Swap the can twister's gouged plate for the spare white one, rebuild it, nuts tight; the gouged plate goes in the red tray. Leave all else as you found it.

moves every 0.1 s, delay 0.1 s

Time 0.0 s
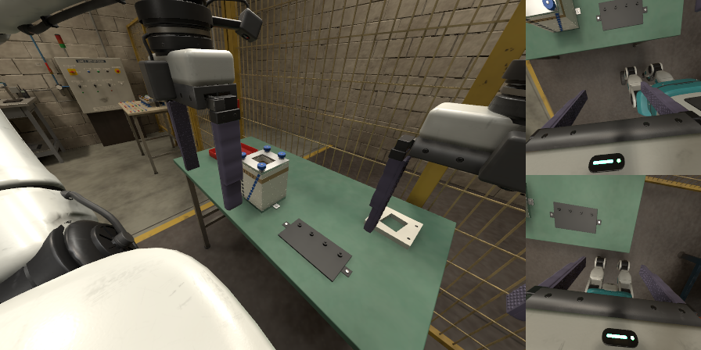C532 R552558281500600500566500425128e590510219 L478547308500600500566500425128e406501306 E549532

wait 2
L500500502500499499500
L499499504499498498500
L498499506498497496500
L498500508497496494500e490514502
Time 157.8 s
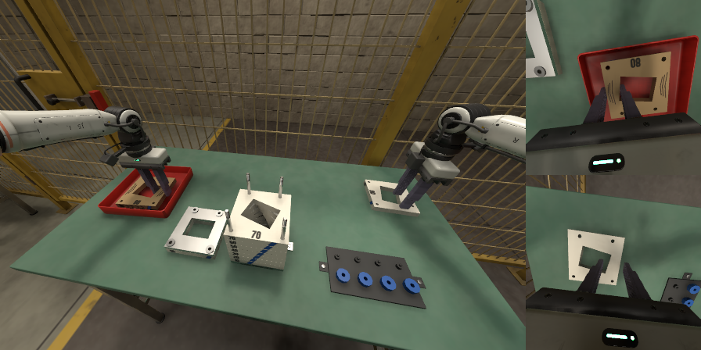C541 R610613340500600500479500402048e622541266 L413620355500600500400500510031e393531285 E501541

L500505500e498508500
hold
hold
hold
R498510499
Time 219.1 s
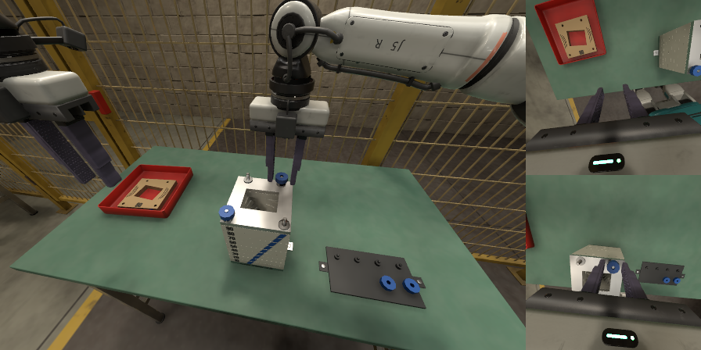C540 R511575324499600500599501490040e578516291 L425561309500600500599500483046e374518259 E501541

R499500500500443500500
R499500500500447500475
R500500500500466500500
hold
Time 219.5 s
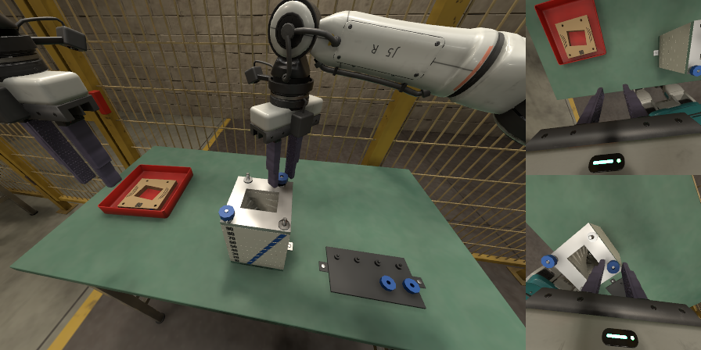C540 R511575324500600500577500564040e578520292 L425561309500600500599500483046e374518259 E501541

hold
hold
hold
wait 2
R500500500500524500500e501493497
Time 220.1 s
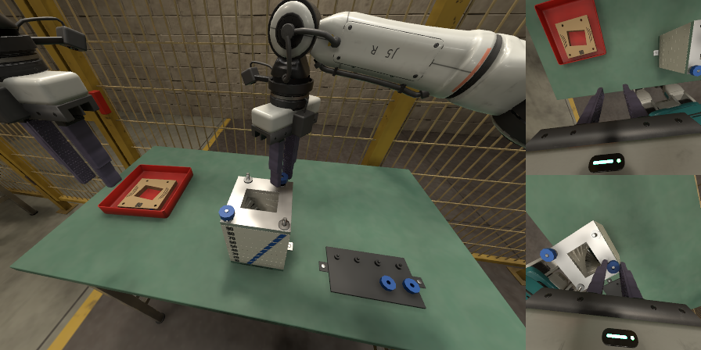C540 R511575324500600500574500567029e578520292 L425561309500600500599500483046e375518259 E501541

R500500500500548500500
R500500500500557500500
R500500500500557500500
R500500500500557500500
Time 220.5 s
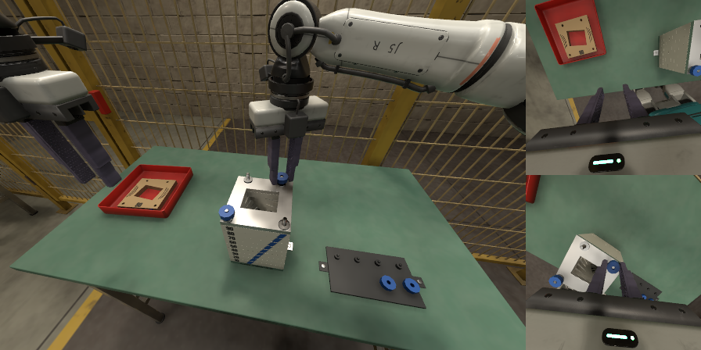C540 R511575324500600500599500517029e578517291 L425561309500600500599500483046e375518259 E501541

R500500500500558500500e499488495
R500500500500558500500
R499500500500558500500
R499500500500558500500
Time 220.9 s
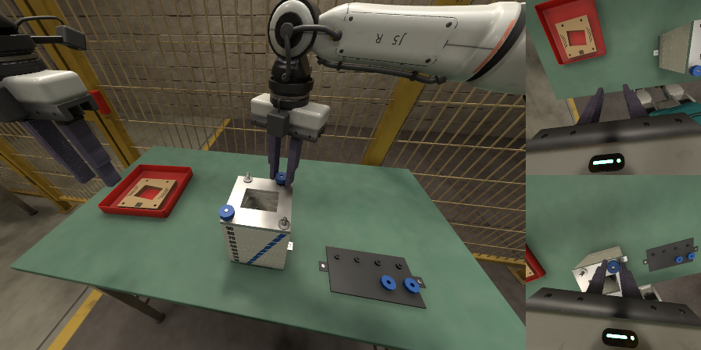C540 R511574324500600500577500436029e578513290 L425561309500600500599500483046e375518259 E501541

R499500500500557500500e497488495
R499500500500557500500
R499500500500558500500
R499500500500558500500
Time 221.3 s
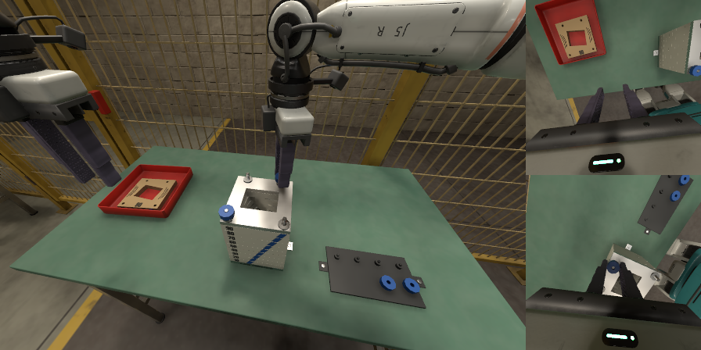C540 R511575324500600500501500400029e577508288 L425561309500600500599500483046e375518259 E501541

R499500501500558500500e496486493
R499500501500558500500
R499500501500557500500
R499500501500557500500
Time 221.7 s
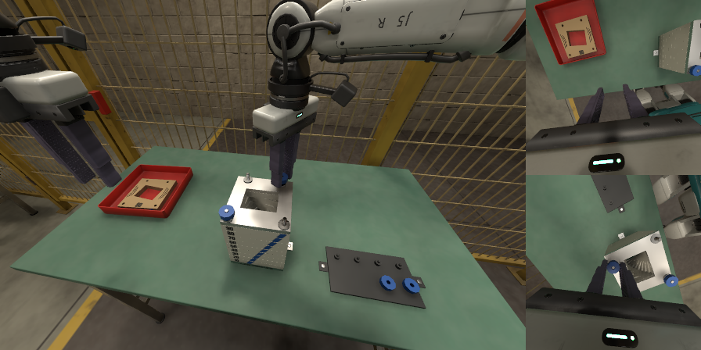C540 R511575324500600500424500435029e575503285 L425561309500600500599500483046e374518259 E501541

R499500501500558500500e493486491
R499500501500558500500
R500500501500558500500
R500500501501558500500
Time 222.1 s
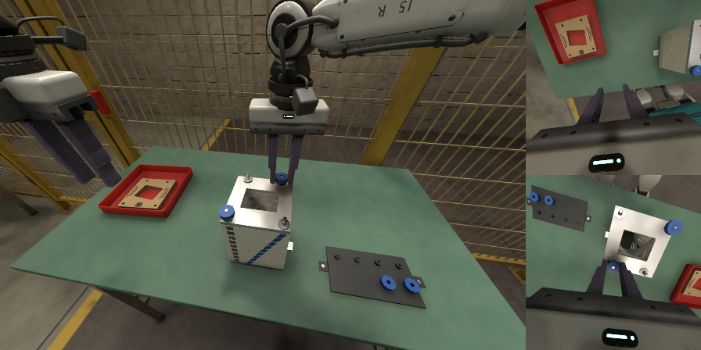C540 R511575324500600500401500516029e572497282 L425561309500600500599500483046e375518259 E501541

R500500501501557500500e489484489
R500500501500557500500
R500500501500558500500
R500500501500558500500e492493494
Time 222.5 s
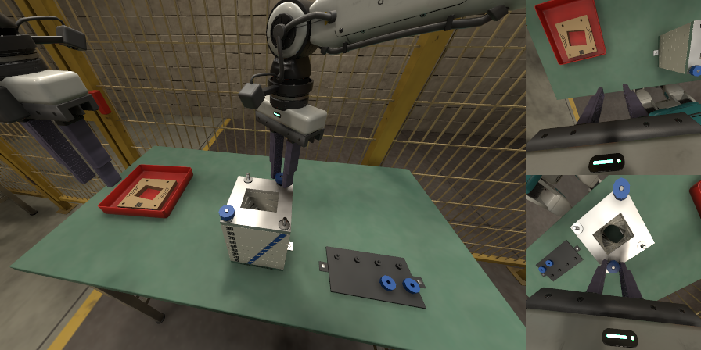C540 R511575324500600500449500586029e568491278 L425561309500600500599500483046e375518259 E501541

R500500501500553499511
R500500501500533499500
R500500500500512500500
hold
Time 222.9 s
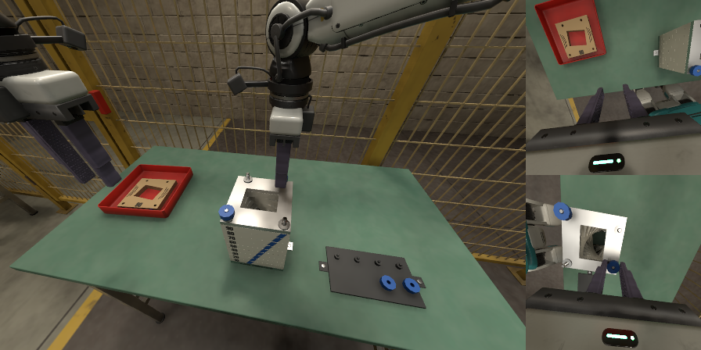C540 R511575324500600500518500598029e564488275 L425561309500600500599500483046e375518259 E501541

hold
hold
R500500500500496499500
R500500500500476500500
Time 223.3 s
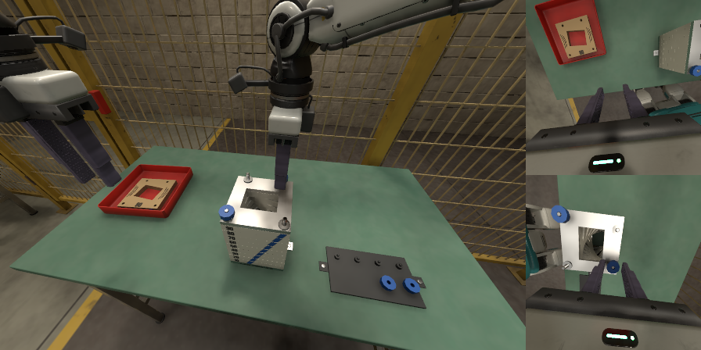C540 R511575324500600500520500598040e564488275 L425561309500600500599500483046e375518259 E501541

R500500500500454500500
R501501500500444500500
R500501500500443500500
R500500500500443500500
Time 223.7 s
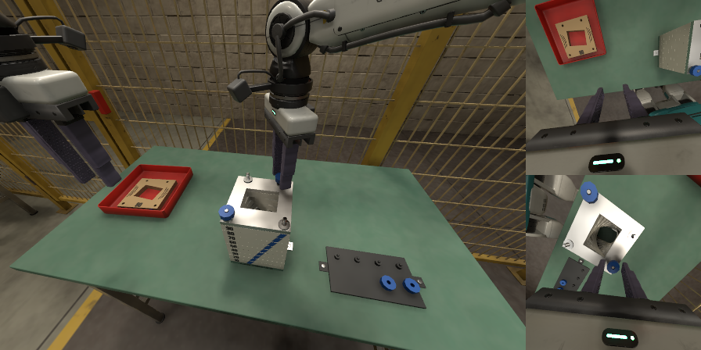C540 R511575324500600500464500593040e568492278 L425561309500600500599500483046e374518259 E501541

R500500500500442500500
R500500500500442500500
R500500500500443500500
R501500500500443500500e507512507
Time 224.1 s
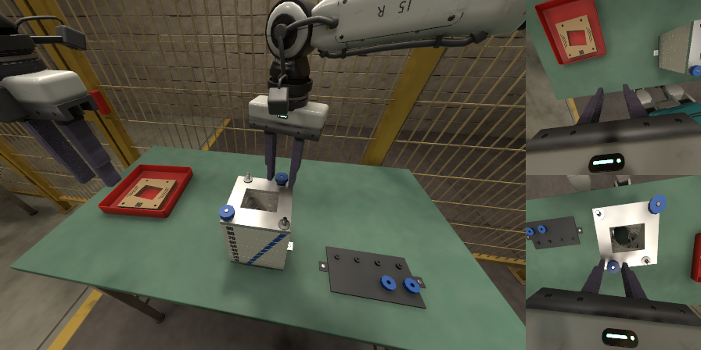C540 R511575324500600500405500532040e573498282 L425561309500600500599500483046e375518259 E501541

R500500500500442500500
R500500500500442500500
R500501500500443500500e504511506
R500501500500443500500
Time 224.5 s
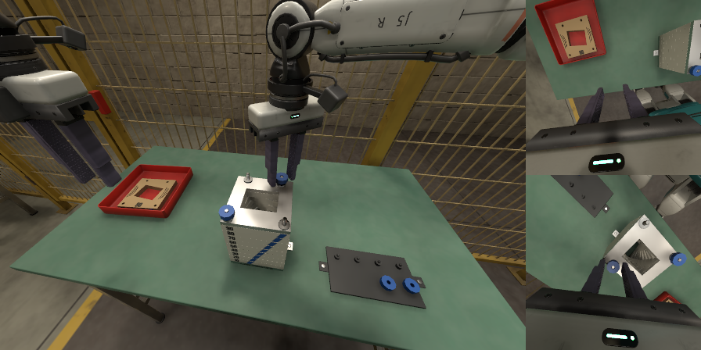C540 R511575324500600500414500448040e576504286 L425561309500600500599500483046e375518259 E501541

R500500500500442500500
R500500500499442500500
R500500500499443500500e501510505
R500500500500443500500
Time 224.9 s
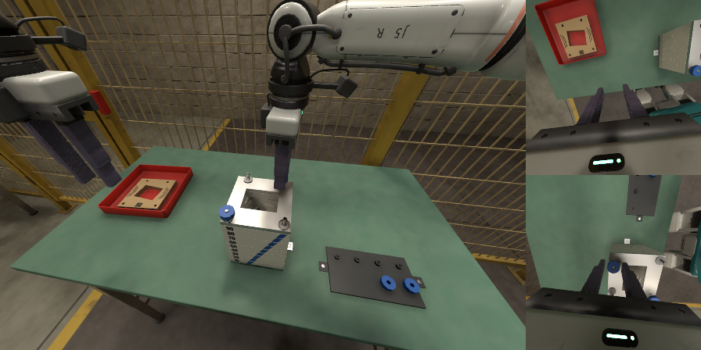C540 R511575324500600500484500401040e577510288 L425561309500600500599500483046e375518259 E501541

R500500500500442500500
R500500500500442500500
R500500500500443500500
R500501500500443500500e500507503
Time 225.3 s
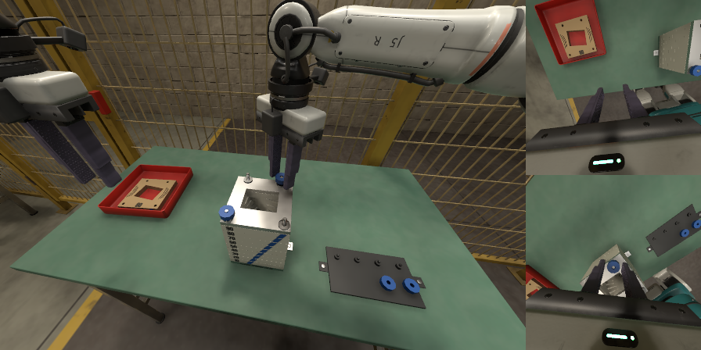C540 R511575324500600500565500424040e578514290 L425561309500600500599500483046e374518259 E501541

R500501500500442500500
R500500500500442500500
R500500500500443500500
R500500500500443499500
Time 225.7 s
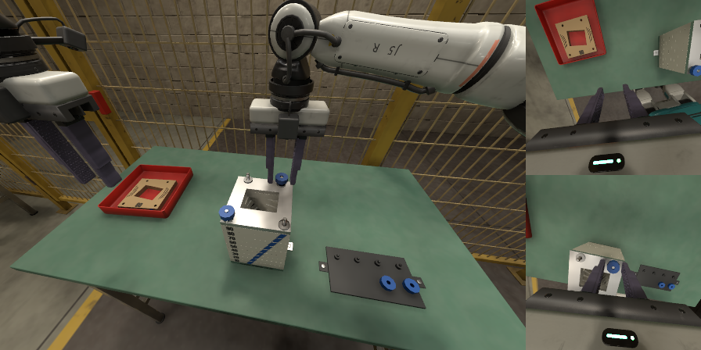C540 R511575324500600500600500490040e578518292 L425561309500600500599500483046e375518259 E501541

R500500500500446500475e500504501
R500500500500466500500
hold
hold
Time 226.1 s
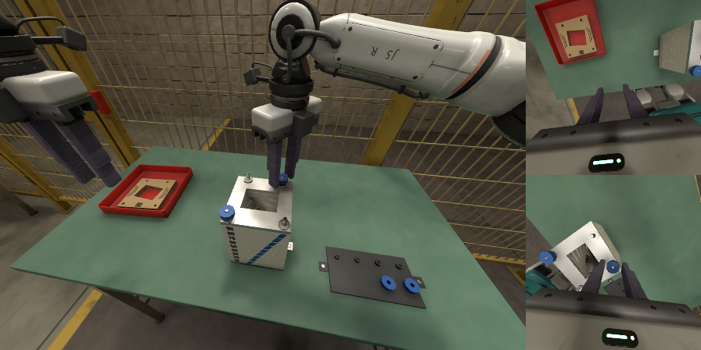C540 R511575324500600500575500567040e578520292 L425561309500600500599500483046e375518259 E501541

R499500500500500500500
hold
hold
hold
R500500500500524500500
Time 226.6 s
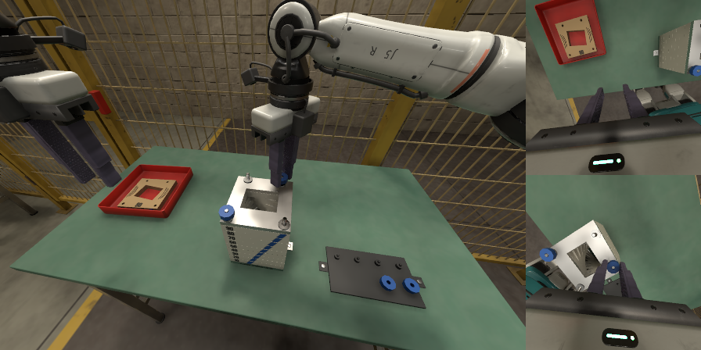C540 R511575324500600500574500568028e578520293 L425561309500600500599500483046e374518259 E501541

R500500500500548500500
R500500500500557500500
R500500500500558500500
R500500500500558500500
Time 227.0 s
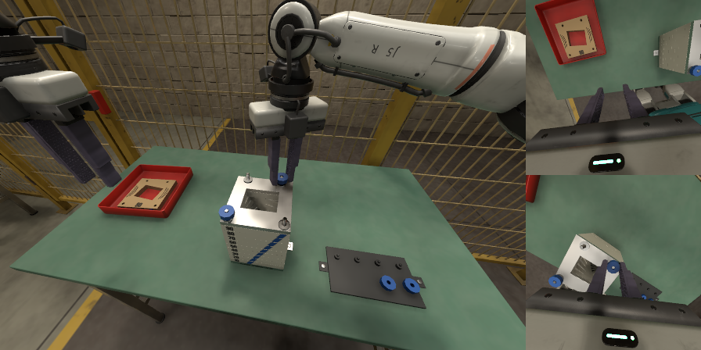C540 R511575324500600500598500517028e578519292 L425561309500600500599500483046e375518259 E501541

R500500500500557500500e499489496
R500500500500557500500
R500500500500558500500
R500500500500558500500
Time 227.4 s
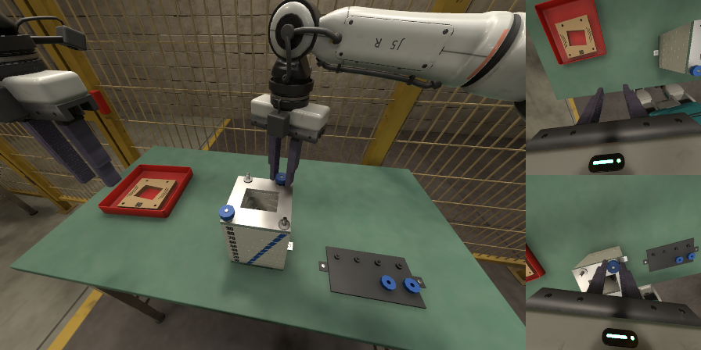C540 R511575324500600500577500436028e578515290 L425561309500600500599500483046e375518259 E501541

R499500500500558500500e497487495
R499500500500558500500
R499500500500557500500
R499500500500557500500
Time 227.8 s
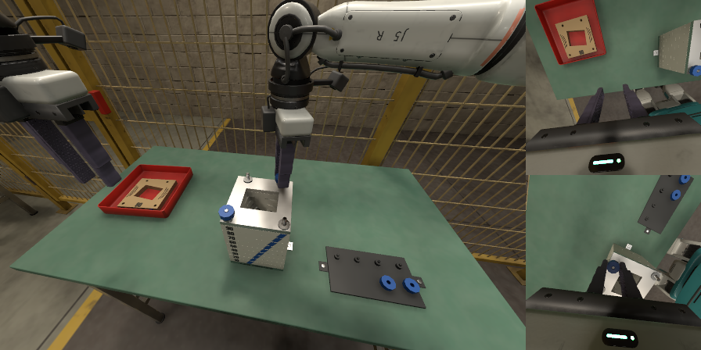C540 R511575324500600500500500400028e577510288 L425561309500600500599500483046e374518259 E501541

R499500501500558500500
R499500501500558500500e496487494
R499500501500558500500
R499500501500558500500
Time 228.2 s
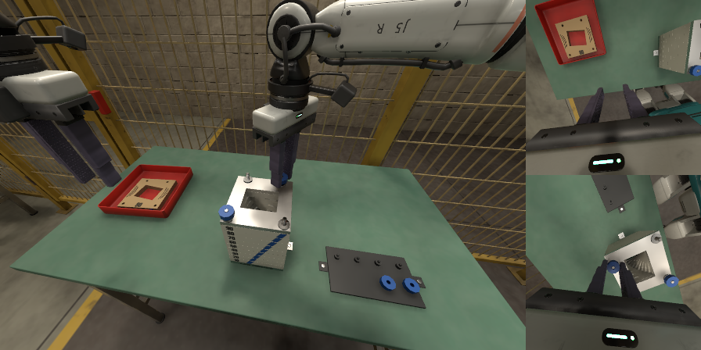C540 R511575324500600500424500435028e576505286 L425561309500600500599500483046e374518259 E501541

R499500501500558500500e494486492
R500500501500557500500
R500500501500557500500
R500500501501558500500
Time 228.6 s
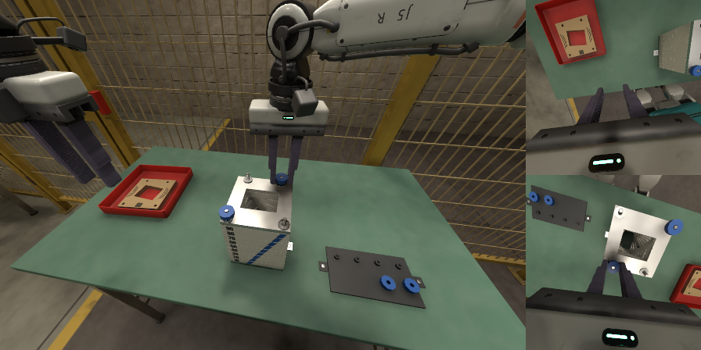C540 R511575324500600500401500516028e574500283 L425561309500600500599500483046e374518259 E501541

R500500501501558500500
R500500501500558500500e488484489
R500500501500557500500
R500500501500557499500
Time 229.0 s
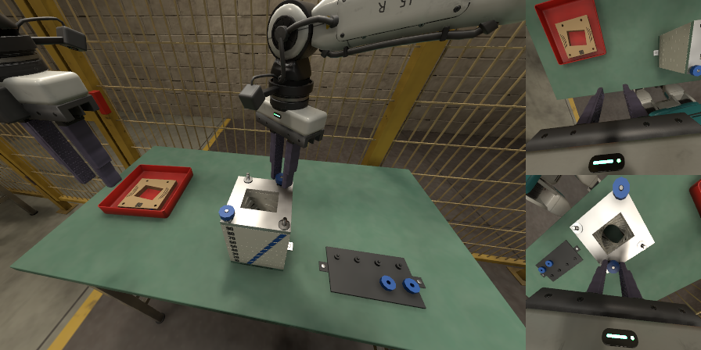C540 R511575324499600500449500586028e570494279 L425561309500600500599500483046e374518259 E501541

R500500500500554499512
R500500500500534500500
R500500500500512500500
hold
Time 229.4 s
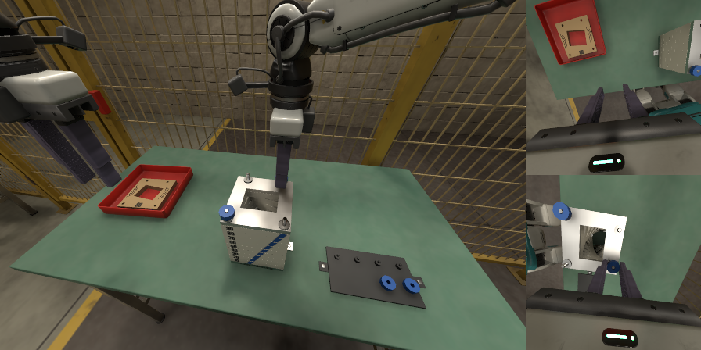C540 R511575324500600500519500598028e566489275 L425561309500600500599500483046e375518259 E501541

hold
R500500500
R500500500500496500500
R500500500500476500500
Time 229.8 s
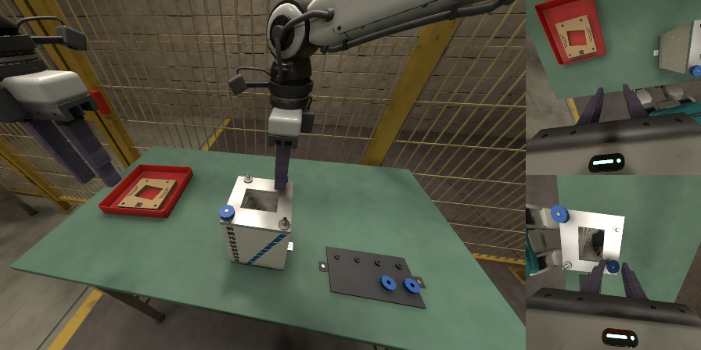C540 R511575324500600500520500598040e565489275 L425561309500600500599500483046e375518259 E501541

R500500500500454500500
R500501500500444500500
R500500500500442500500
R500500500500442500500
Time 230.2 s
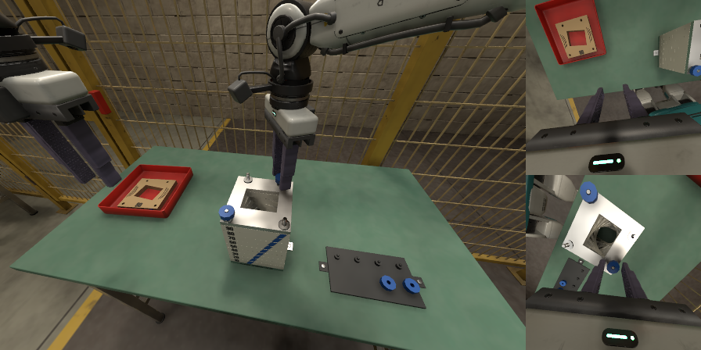C540 R511575324500600500464500593040e569493279 L425561309500600500599500483046e374518259 E501541

R501500500500443500500e508512508
R500500500500443500500
R500500500501442500500
R500501500500442500500
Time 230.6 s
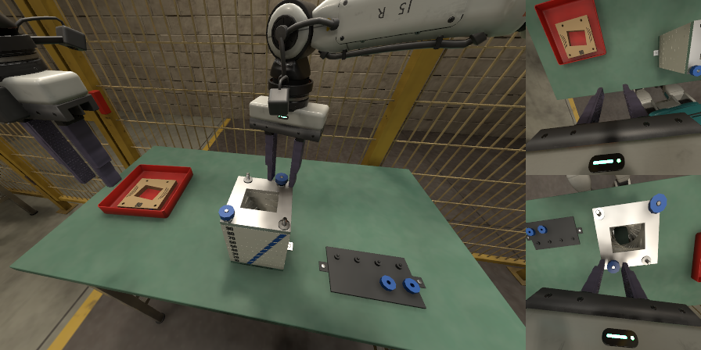C540 R511575324500600500405500532040e573499283 L425561309500600500599500483046e375518259 E501541

R500501500500443500500
R500500501500443500500e504511506
R500500500500442500500
R500500500500442500500
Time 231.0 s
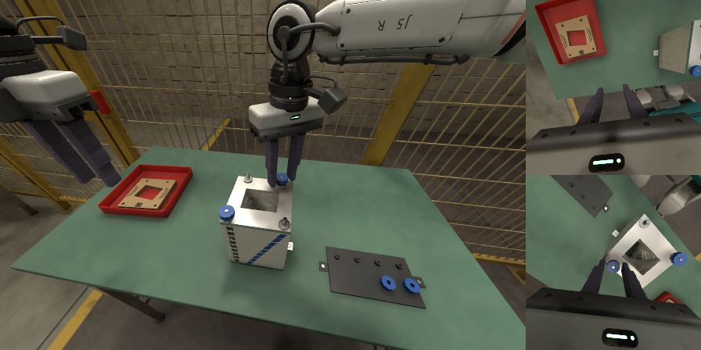C540 R511575324500600500414500449040e576505286 L425561309500600500599500483046e375518259 E501541

R500500500500443500500
R500500500500443500500e502509504
R500500500500442500500
R500500500500442500500
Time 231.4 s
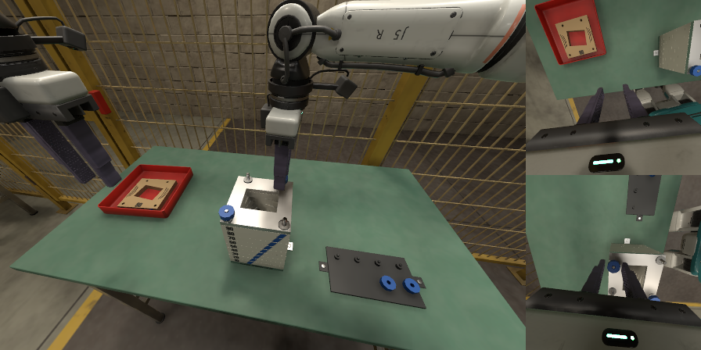C540 R511575324500600500484500401040e577510288 L425561309500600500599500483046e374518259 E501541

R500500500499443500500
R500500500500443499500
R499500500500442500500e500507503
R500501499500442500500
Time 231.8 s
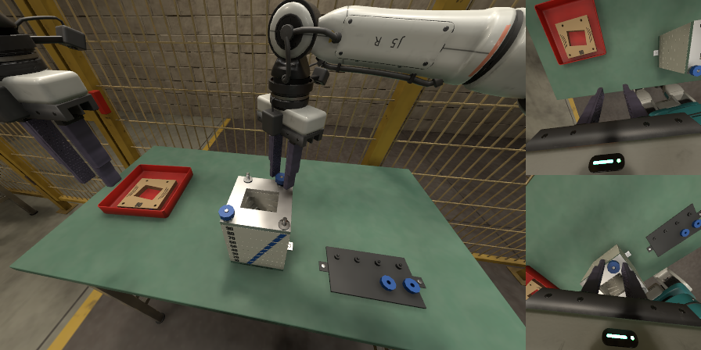C540 R511575324500600500565500424040e578515290 L425561309500600500599500483046e375518259 E501541

R500500500500443500500
R500500500500443500500
R500500500500442500500
R500501500500442499500e499506502
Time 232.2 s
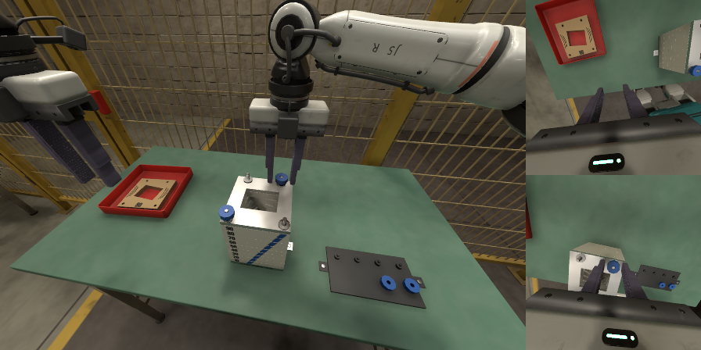C540 R511575324499600500600501501040e578519292 L425561309500600500599500483046e375518259 E501541

R500500500500446499475
R500500500500467500500
R500500500500488500500
hold
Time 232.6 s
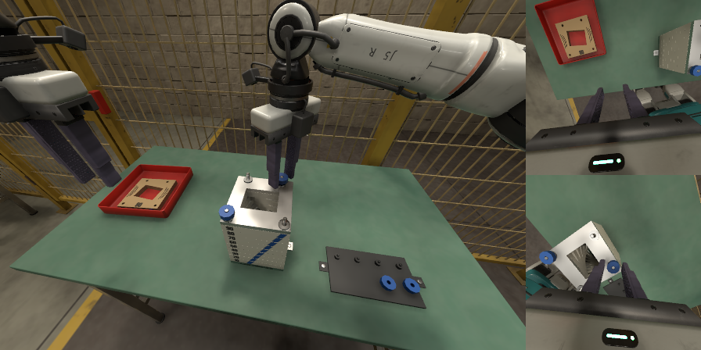C540 R511575324500600500575500566040e578521293 L425561309500600500599500483046e375518259 E501541

hold
hold
hold
hold
R500500500500525500500
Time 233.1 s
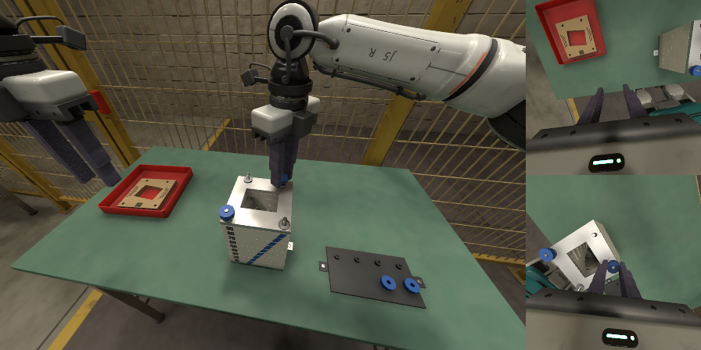C540 R511575324500600500573500568027e578521293 L425561309500600500599500483046e375518259 E501541

R500500500500549500500
R500500500500557500500
R500500500500557500500e501490496
R500500500500557500500
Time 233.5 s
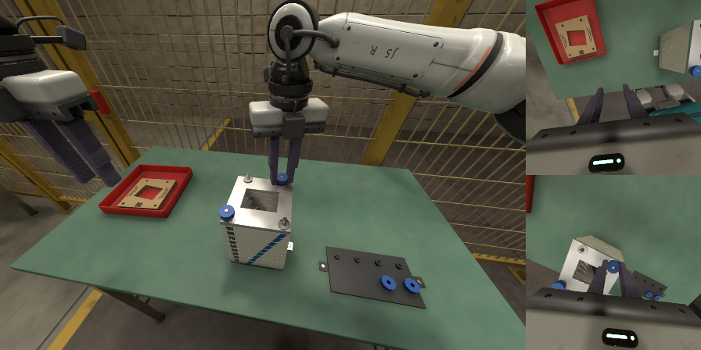C540 R511575324500600500600500506027e578519292 L425561309500600500599500483046e375518259 E501541

R500500500500558500500
R500500500500558500500
R500500500500558500500e499489496
R500500500500558500500
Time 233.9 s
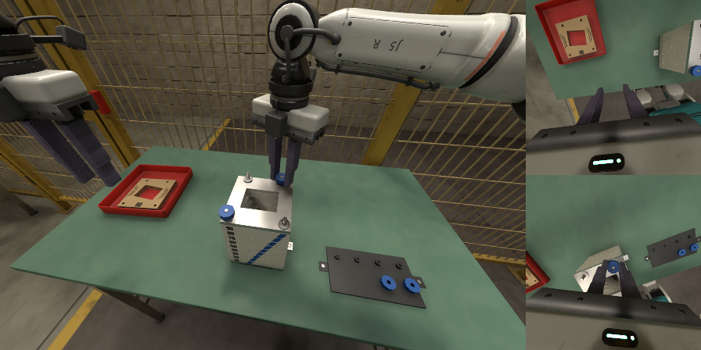C540 R511575324500600500569500428027e578515291 L425561309500600500599500483046e375518259 E501541

R500500500500557500500
R499500500500557500500
R499500500500558500500e497487495
R499500501500558500500
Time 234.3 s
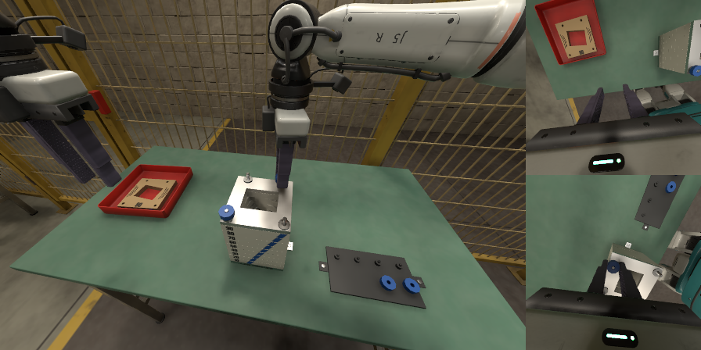C540 R511575324500600500490500401027e577511289 L425561309500600500599500483046e374518259 E501541

R500500501500558500500
R500500501500558499500
R500500501500557499500e494487493
R499500501500557500500
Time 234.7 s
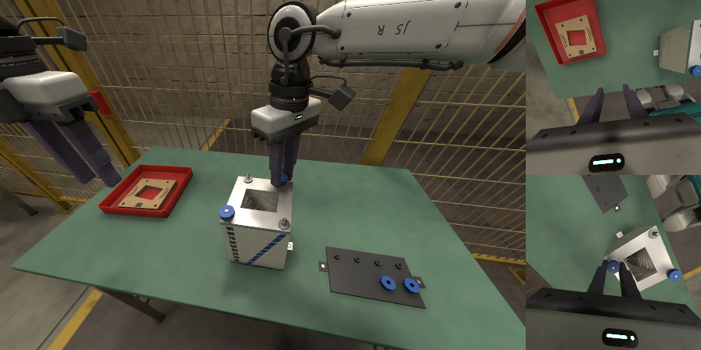C540 R511575324500600500417500444027e576506287 L425561309500600500599500483046e374518259 E501541

R500500501500558500500
R500500501500558500500
R500500501500558500500e492485492
R500500501500558500500
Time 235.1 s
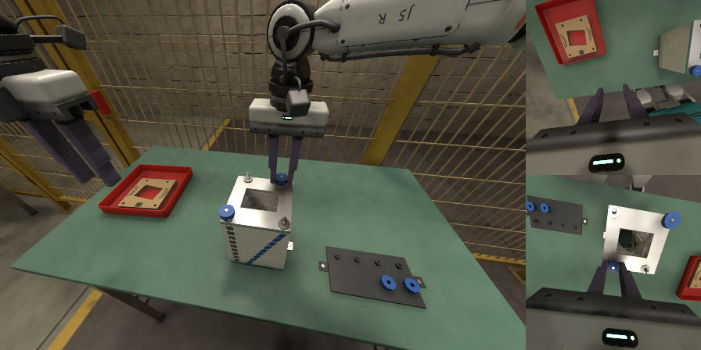C540 R511575324500600500404500527027e574501284 L425561309500600500599500483046e375518259 E501541

R500500501500557500500
R500500501500557500500
R500500501500558500500
R500500500500558500500e486485489
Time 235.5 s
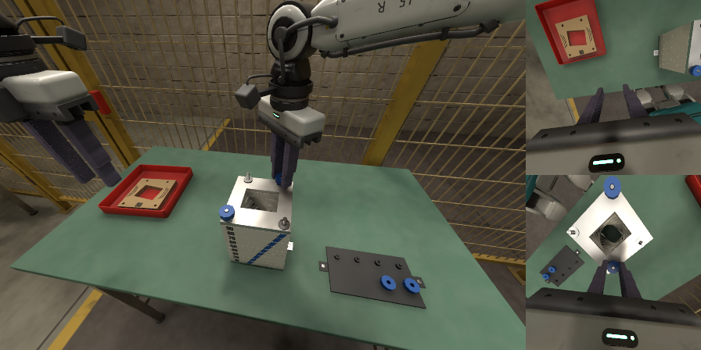C540 R511575324500600500458500591027e571495280 L425561309500600500599500483046e375518259 E501541

R500500500500554500513
R500500500500533500500
R500500500500512500500
hold
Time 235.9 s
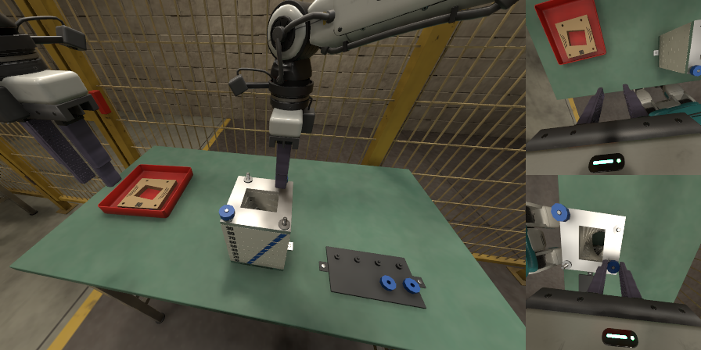C540 R511575324500600500520500598027e566489276 L425561309500600500599500483046e375518259 E501541

hold
hold
R500500500500495500500
R500500500500476500500
